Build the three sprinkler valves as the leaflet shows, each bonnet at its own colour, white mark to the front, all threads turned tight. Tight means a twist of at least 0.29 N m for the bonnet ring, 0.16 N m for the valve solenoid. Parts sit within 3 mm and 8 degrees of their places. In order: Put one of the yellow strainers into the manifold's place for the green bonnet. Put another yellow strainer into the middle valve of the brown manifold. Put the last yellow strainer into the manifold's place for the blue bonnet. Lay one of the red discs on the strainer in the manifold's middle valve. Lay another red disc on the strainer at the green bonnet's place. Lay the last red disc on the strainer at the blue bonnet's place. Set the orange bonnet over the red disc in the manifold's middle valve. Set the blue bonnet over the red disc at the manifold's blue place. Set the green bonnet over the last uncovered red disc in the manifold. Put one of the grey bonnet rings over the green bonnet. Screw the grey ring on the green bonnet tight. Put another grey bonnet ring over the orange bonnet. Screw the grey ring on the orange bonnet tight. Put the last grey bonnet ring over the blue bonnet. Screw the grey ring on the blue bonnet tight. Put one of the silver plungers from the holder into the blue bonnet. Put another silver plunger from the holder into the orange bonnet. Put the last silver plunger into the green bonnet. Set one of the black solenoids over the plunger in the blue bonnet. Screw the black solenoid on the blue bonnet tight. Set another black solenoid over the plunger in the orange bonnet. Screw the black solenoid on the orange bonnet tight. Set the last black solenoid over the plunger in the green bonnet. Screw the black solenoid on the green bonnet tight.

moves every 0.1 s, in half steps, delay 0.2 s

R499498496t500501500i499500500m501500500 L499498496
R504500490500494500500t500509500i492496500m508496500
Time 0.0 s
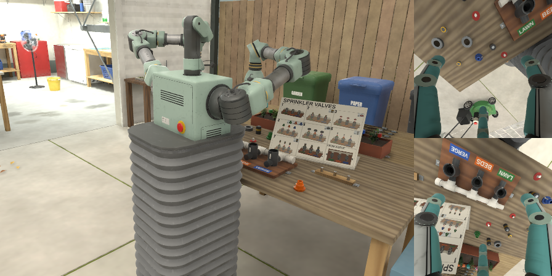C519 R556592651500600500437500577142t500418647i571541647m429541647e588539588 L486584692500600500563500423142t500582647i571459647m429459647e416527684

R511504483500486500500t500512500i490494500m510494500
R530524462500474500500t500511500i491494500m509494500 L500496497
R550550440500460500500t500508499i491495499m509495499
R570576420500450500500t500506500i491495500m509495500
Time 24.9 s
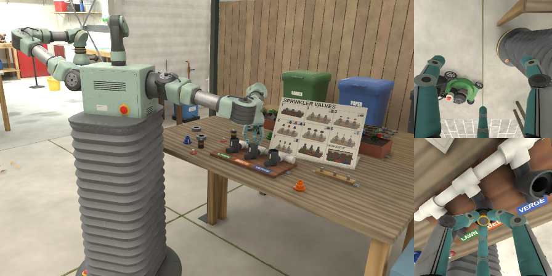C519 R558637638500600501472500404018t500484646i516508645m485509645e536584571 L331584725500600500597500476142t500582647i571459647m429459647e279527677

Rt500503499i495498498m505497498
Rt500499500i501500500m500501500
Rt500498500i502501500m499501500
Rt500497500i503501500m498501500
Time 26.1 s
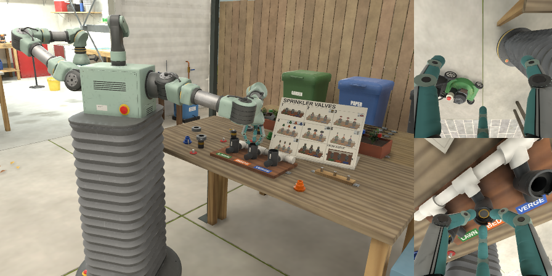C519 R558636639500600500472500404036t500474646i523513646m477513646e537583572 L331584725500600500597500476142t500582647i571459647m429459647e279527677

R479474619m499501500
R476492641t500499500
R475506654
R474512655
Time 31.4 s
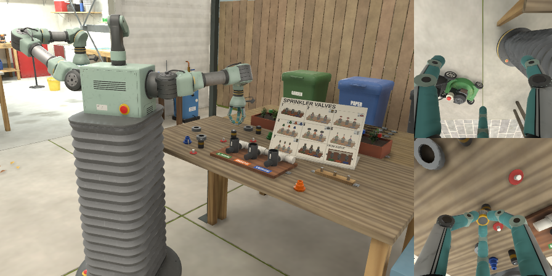C519 R548636719501600500472501404019t500483645i515508646m485509645e546560647 L330584725500600500597500476142t500582647i571459647m429459647e279527677

R548476332
R546474331
R546474331
R548476332
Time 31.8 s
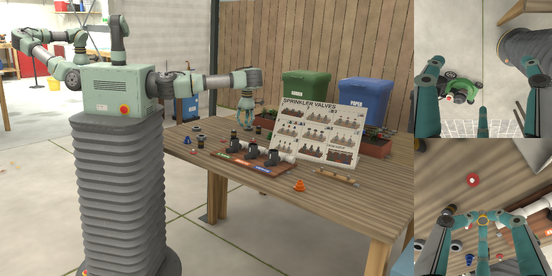C519 R557633691501600500472501404019t500483645i515508646m485509645e551564618 L330584725500600500597500476142t500582647i571459647m429459647e279527677

R548476332
R548476332499500501500e461570372
R549474331e455556384
R549474331e450540389
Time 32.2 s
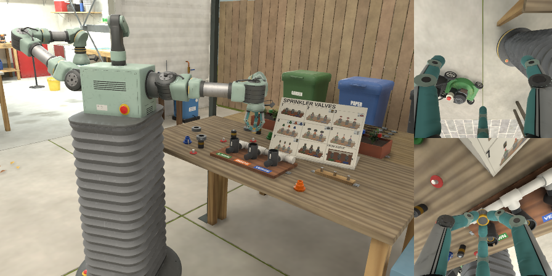C519 R565629663500600501472501404019t500483645i515508646m485509645e547575592 L331584725500600500597500476142t500582647i571459647m429459647e279527677

R549478333e450510398
R548486338
R540504362
R532520393t500508497m511493494
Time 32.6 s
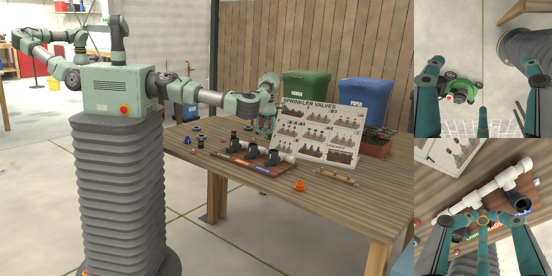C519 R574626636500600501472501404019t500483645i515508646m485509645e538580573 L331584725500600500597500476142t500582647i571459647m429459647e279527677

R517530435
R509528469
R501520490
hold
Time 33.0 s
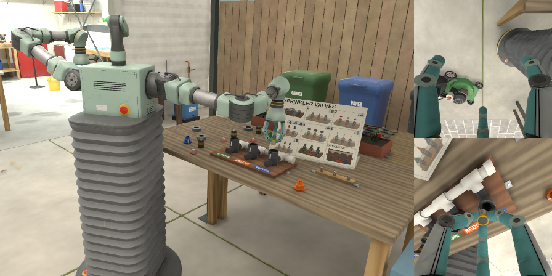C519 R579629618500600500472500404019t500483646i515508646m484508645e533581566 L330584725500600500597500476142t500582647i571459647m429459647e279527677

hold
hold
hold
R499498499
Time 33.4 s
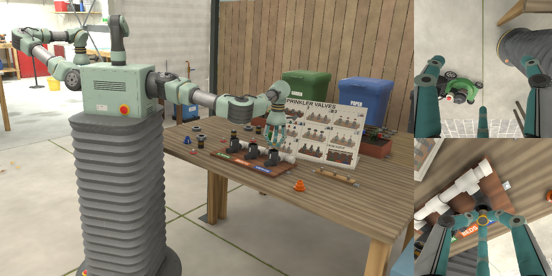C519 R579631618500600500472500404019t500483646i515508646m484508645e533581566 L331584725500600500597500476142t500582647i571459647m429459647e279527677

hold
R499500499
R497504497
R497508497
R497510497
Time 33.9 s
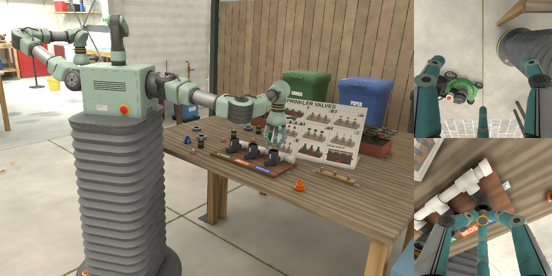C519 R579632618500600500472500404019t500483646i515508646m484508645e533581566 L331584725500600500597500476142t500582647i571459647m429459647e279527677

R499510499e499512501
R499512499e499512501
R499512499e499512501
R497512500e499510501
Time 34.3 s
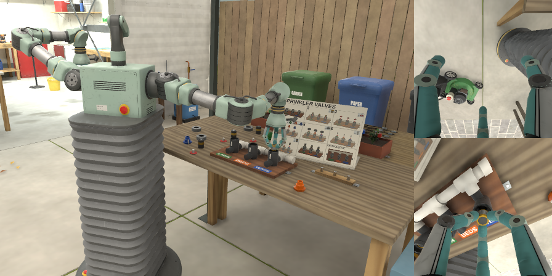C519 R579634618500600500472500404019t500483646i515508646m484508645e533583566 L331584725500600500597500476142t500582647i571459647m429459647e279527677

R497512500
R497512500
R497512497
R499512499
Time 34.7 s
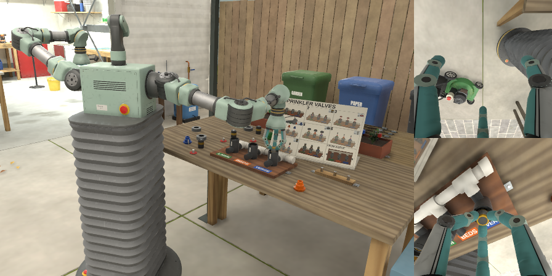C519 R579637618500600500472500404019t500483646i515508646m484508645e532584566 L331584725500600500597500476142t500582647i571459647m429459647e279527677

R499512499
R499512499
R499496499
R499496499
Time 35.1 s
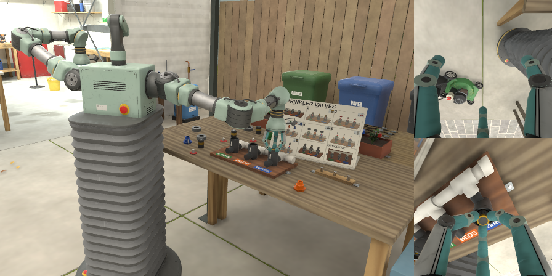C519 R579638618500600500472500404018t500484645i514509646m484509645e532585566 L330584725500600500597500476142t500582647i571459647m429459647e279527677

hold
hold
hold
hold
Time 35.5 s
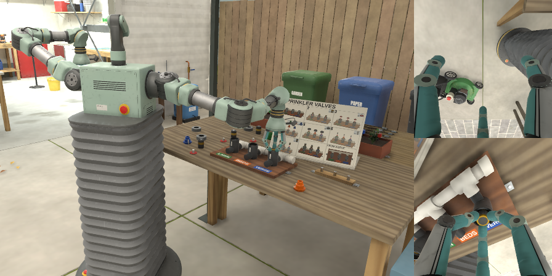C519 R579638618500600500472500404018t500483646i514509646m484509645e532585566 L331584725500600500597500476142t500582647i571459647m429459647e279527677

Rt500505498i492495496m509495496
Rt500502499i498498499m503499499
Rt500499500i501500500m499500500
Rt500497500i502501500m498501500
Rt500496500i503502500m497501500
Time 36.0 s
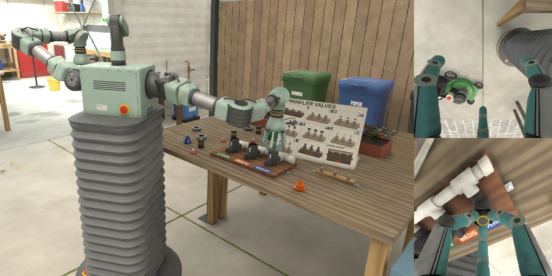C519 R579638618500600500472500404020t500483646i515509646m483509646e532585566 L330584725500600500597500476142t500582647i571459647m429459647e279527677

Rt500496500m497501500
Rt500496501i503502500m497501500
Rt500496501m497501500
R499494499t500498501i501500500m499500500
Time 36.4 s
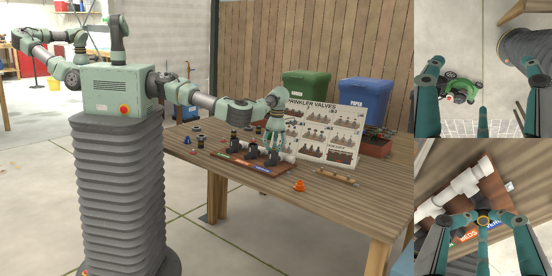C519 R579638618500600500472500404025t500480645i517510645m481510645e532585566 L330584725500600500597500476142t500582647i571459647m429459647e279527677

R497476500500498500500m499500500
R493454507501496499500t500497501i503501501m498502501
R481434530501494499500t500502499i497498499m503499499
R467434558500492500500t500499501i502501501m499502501e522476526
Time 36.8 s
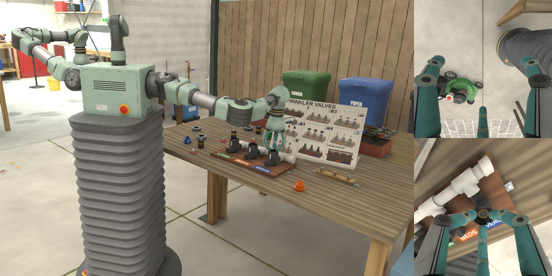C519 R579635618500600500473500404028t500478646i519511646m480511645e533583566 L331584725500600500597500476142t500582647i571459647m429459647e279527677

R450456594500490500500t500503499i496498499m504498499e532486544
R440486621500490500500t500506498i493496497m507496497e541498564
R431512638500490500500t500499501i502501501m499500501e545498577
R433528645500490500500e549494592
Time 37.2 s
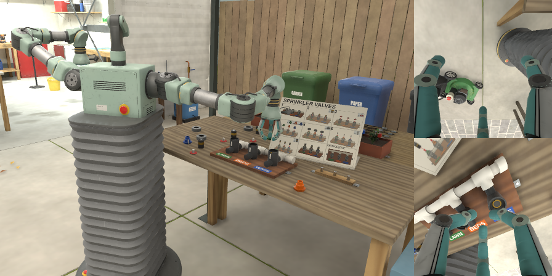C519 R572627632500600500478500403023t500480645i516509645m483510645e537580572 L330584725500600500597500476142t500582647i571459647m429459647e279527677

R440536650500488500500e550482602
R451540652500488500500
R471538655500490500500t500499500
R491540658503490500500
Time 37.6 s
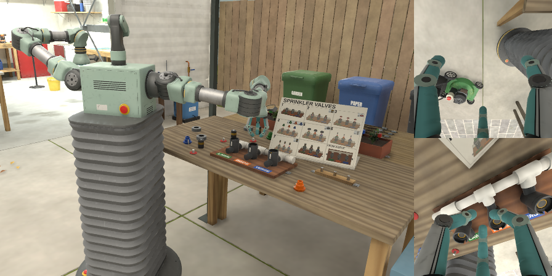C519 R562633657501600499484499401029t500477647i520511647m480511646e545577589 L331584725500600500597500476142t500582647i571459647m429459647e279527677

R512540660503490500500
R524542659503490500500e516450675
R533542656503490500500
R534544646503490500500
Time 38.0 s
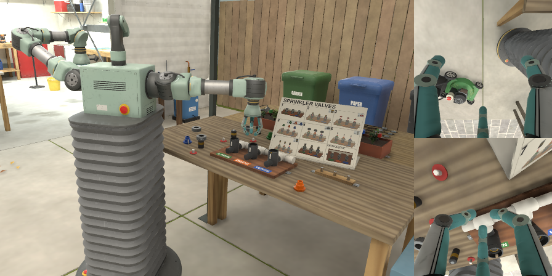C519 R562640683501600499490499400030t500477647i520512647m480511647e551565616 L331584725500600500597500476142t500582647i571459647m429459647e279527677

R532544623503490500500
R526540595503490500500
R517534557503492500500
R508526528503494500500
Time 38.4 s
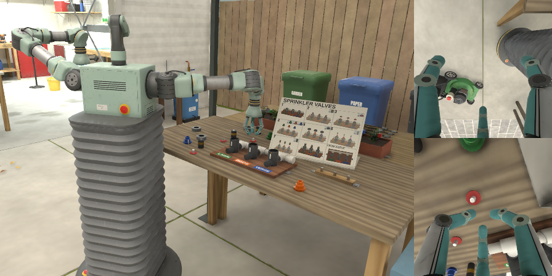C519 R567648705500600499496499400030t500477647i520512647m480511647e548566641 L331584726500600500597500476142t500582647i571459647m429459647e279527677

R503516509
R500506500501498499500
hold
R499498499
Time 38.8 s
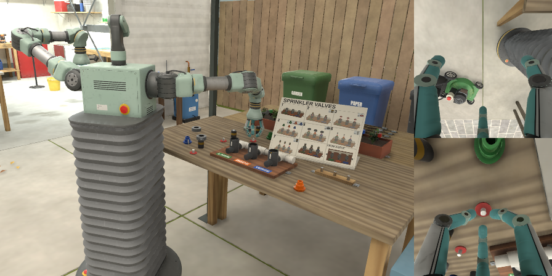C519 R568651709500600500499500400030t500477647i520512647m480511647e547568646 L330584725500600500597500476142t500582647i571459647m429459647e279527677

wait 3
R500498497
R500508497
R501520499t500505500i496498500m504498500
R501524499t500503499i496498499m503498499
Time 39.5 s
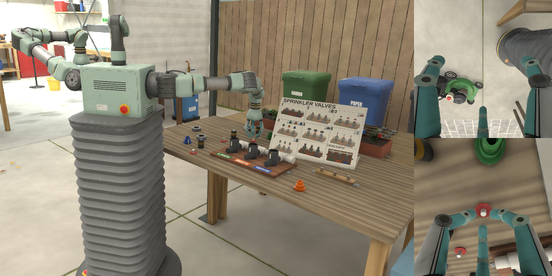C519 R568652709500600500499500400030t500477647i520512647m480511647e547568646 L330584725500600500597500476142t500582647i571459647m429459647e279527677

R501522499t500507498i492495497m508496497
R500512497t500505500i496497500m504498500
hold
Rt500503501i498499502m501499502
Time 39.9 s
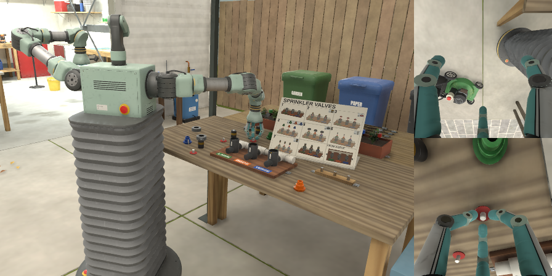C519 R568656709500600500499500400019t500482646i515509645m485509645e546571647 L330584725500600500597500476142t500582647i571459647m429459647e279527677

Rt500504500i497498500m503498500
R499498499t500505500i495498500m504498500
Rt500505500i495497500m505498500
Rt500500499i498499500m501500500
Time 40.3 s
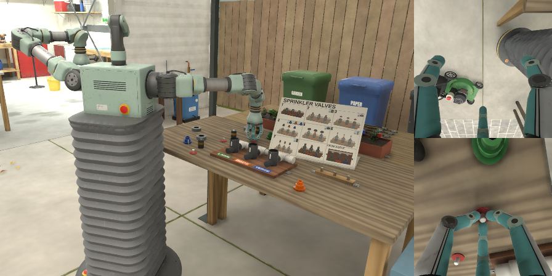C519 R568656709500600500499500400012t500487647i512507647m487507647e546571647 L330584725500600500597500476142t500582647i571459647m429459647e279527677

Rt500503498i495497497m505497497
Rt500507496i490494493m510494493
R500494497t500511494i486492491m514492491
R499474496i487493492
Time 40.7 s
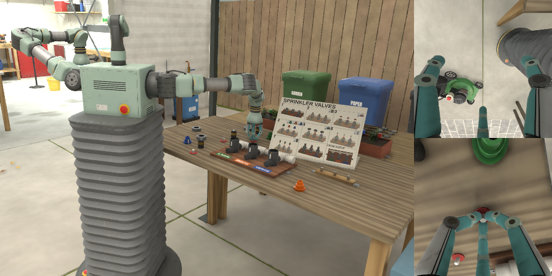C519 R568656709500600500499500400009t500488646i511506647m489507647e546571647 L330584725500600500597500476142t500582647i571459647m429459647e279527677

R497446489t500510495m512493493
R492412463
R485390431
R479392391m512492493
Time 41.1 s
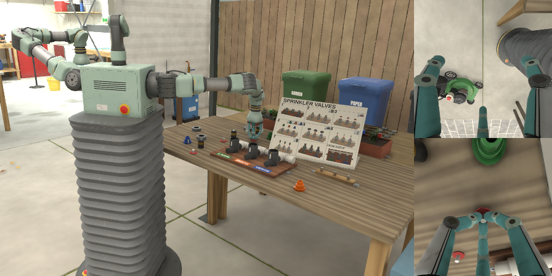C519 R568652709500600500499500400007t500489646i510505646m489506646e547567644 L331584726500600500597500476142t500582647i571459647m429459647e279527677

R475408367
R475434370
R477452388
R484470421
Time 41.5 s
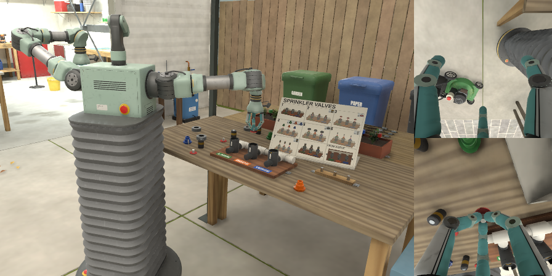C519 R565635691501600501499501400007t500489646i510505646m489506646e551564620 L330584725500600500597500476142t500582647i571459647m429459647e279527677

R489480446
hold
R496494487
hold
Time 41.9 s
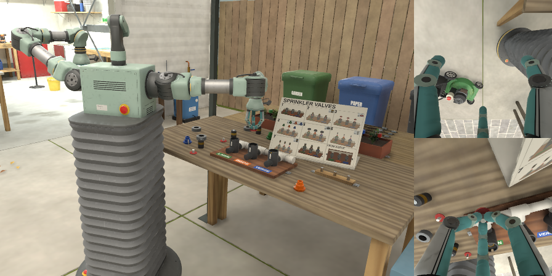C519 R563630678500600500499500400007t500489646i510505646m489506646e550567608 L331584725500600500597500476142t500582647i571459647m429459647e279527677

hold
hold
B499500500
B492499500
B478497500
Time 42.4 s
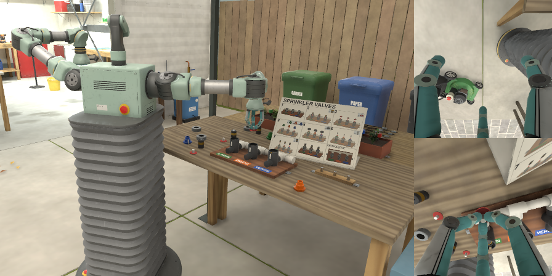C519 R563630677500600500499500400007t500489646i510505646m489506646e550567608 L331584725500600500597500476142t500582647i571459647m429459647e279527677

B462495500
B449494500
B441493500
B439493500
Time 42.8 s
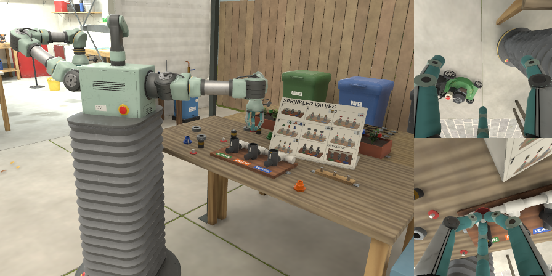C519 R562630669500600499499499400007t500489646i510505646m489506646e548568593 L329585717500600499597500476142t500582647i571459647m429459647e277527663

B444493500
B454495500
B468496500
B484498500
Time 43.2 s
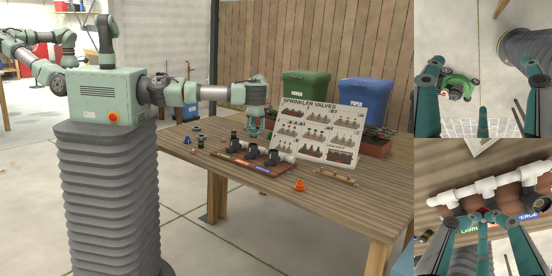C519 R559629642500600501499501400007t500489646i510505646m489506646e546567572 L326583689500600500597500476142t500582647i571459647m429459647e275527641

hold
hold
hold
hold
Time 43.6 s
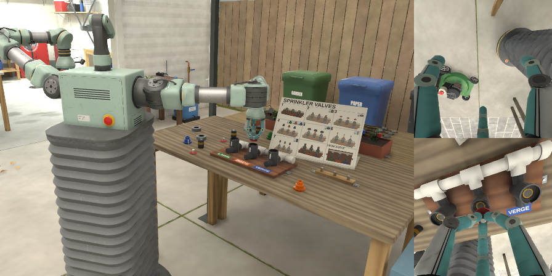C519 R558630637500600500499500400007t500489646i510505646m489506646e545567568 L326584685500600500597500476142t500582647i571459647m429459647e275527637

R497494489
hold
hold
hold
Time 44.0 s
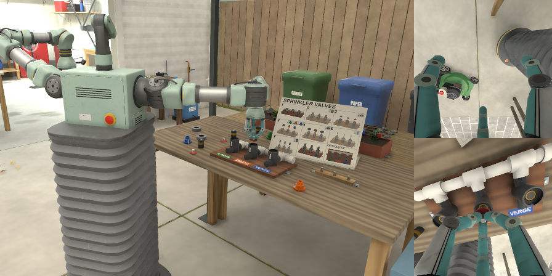C519 R558630637500600500499500400007t500489646i510505646m489506646e545567568 L326584685500600500597500476142t500582647i571459647m429459647e274527637

hold
R499502504
R496504504
R497504503
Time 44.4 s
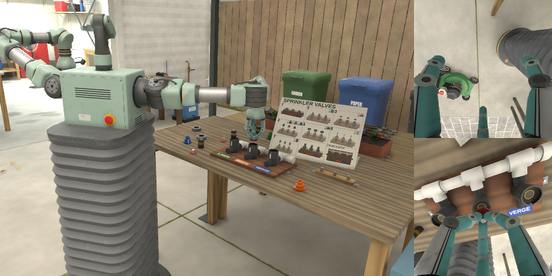C519 R558630637500600500499500400007t500489646i510505646m489506646e545567568 L326584686500600499597500476142t500582647i571459647m429459647e275527637

R497502500
R499500499
hold
hold
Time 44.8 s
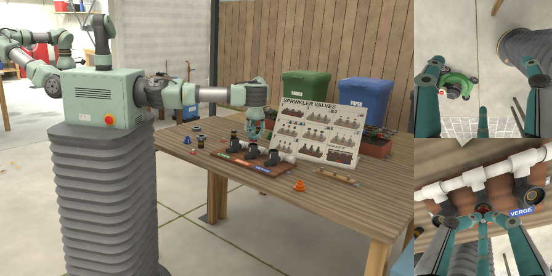C519 R558631638500600500499500400007t500489646i510505646m489506646e545567569 L326584685500600500597500476142t500582647i571459647m429459647e274527637

R499498499
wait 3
Rt500509496i487494492m511491493
R497496500
hold
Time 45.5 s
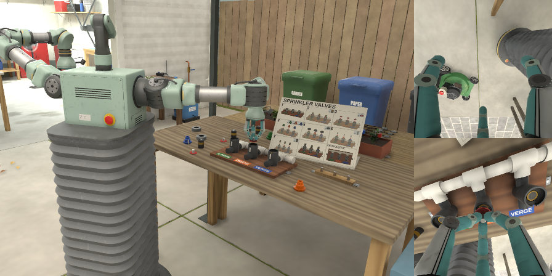C519 R558631638500600500499500400007t500489646i510505646m489506646e545567569 L326584685500600500597500476142t500582647i571459647m429459647e275527637

hold
hold
R499498499
R499500496
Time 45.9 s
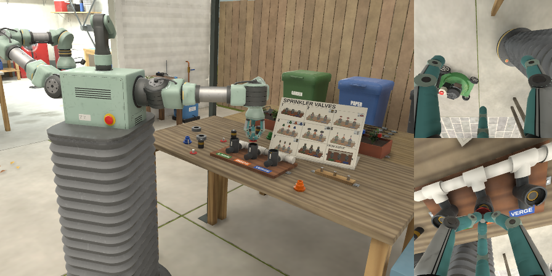C519 R558631638500600500499500400007t500489646i509505646m489505646e546567569 L326584685500600500597500476142t500582647i571459647m429459647e275527637

R500504494
R500508494
R499510496t500510495i488494493m512493493
R499512499
R499512499
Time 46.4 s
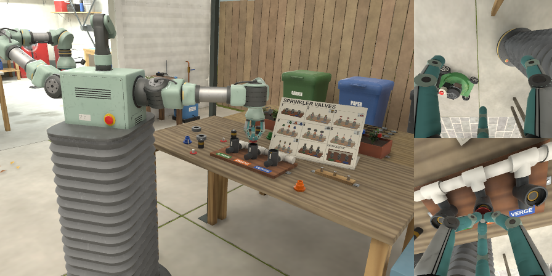C519 R558632638500600500499500400007t500489646i509505646m489505646e545567569 L326584685500600500597500476142t500582647i571459647m429459647e275527637

R499512499
R499510499
R499510499
R499512499
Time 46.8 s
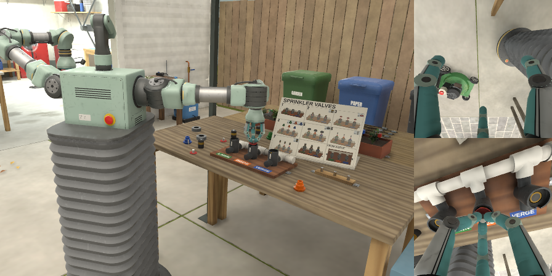C519 R558635638500600500499500400007t500489646i509505646m489505646e546568569 L326584685500600500597500476142t500582647i571459647m429459647e274527637

R499512499
R499512499
R499512499
R499510499
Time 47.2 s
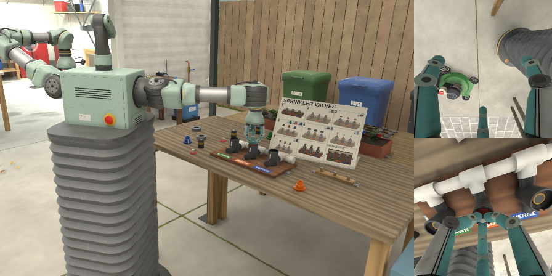C519 R558637638500600500499500400007t500489646i509505646m489505646e546568569 L326584685500600500597500476142t500582647i571459647m429459647e274527637

R499496499i489493493
hold
hold
R499498499
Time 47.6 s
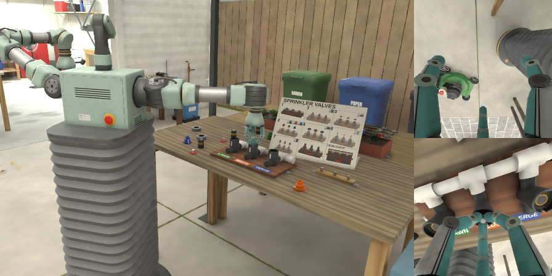C519 R558638638500600500499500400007t500489646i510505646m489506646e546568570 L325584685500600500597500476142t500582647i571459647m429459647e275527637

hold
hold
Rt500508496i490494494m510493494
R497498497t500503499i496497498m504497498
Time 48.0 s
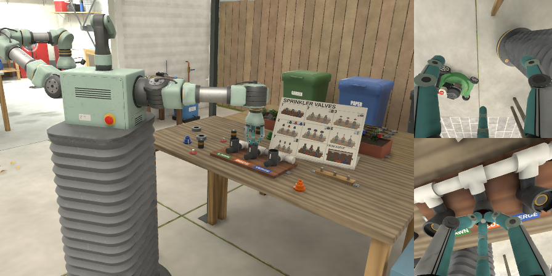C519 R558638638500600500499500400007t500489646i510505646m489506646e546568569 L326584685500600500597500476142t500582647i571459647m429459647e275527637

Rt500499500i501500500m499500500
Rt500498500i502501500m498501500
Rt500497500i502502500m497502500
Ri502501500
Rm499501500
hold
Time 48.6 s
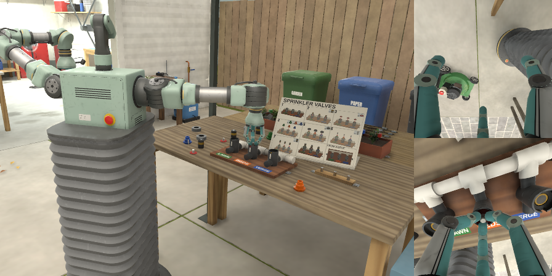C519 R558638638500600500499500400012t500486646i512507646m487507646e546568569 L326584685500600500597500476142t500582647i571459647m429459647e275527637

R499496499t500498500i501501500m499501500
R499480499t500491500i506504500m493504501
R497460500t500491500
R489444523
R474442551i503502500
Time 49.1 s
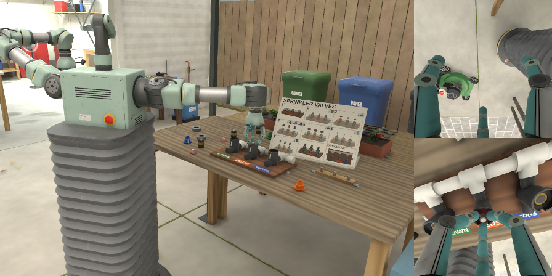C519 R558636638500600500499500400024t500479646i517509646m482510646e546568569 L326584685500600500597500476142t500582647i571459647m429459647e274527637

R457458593
R443478621
R434500641
R431512647
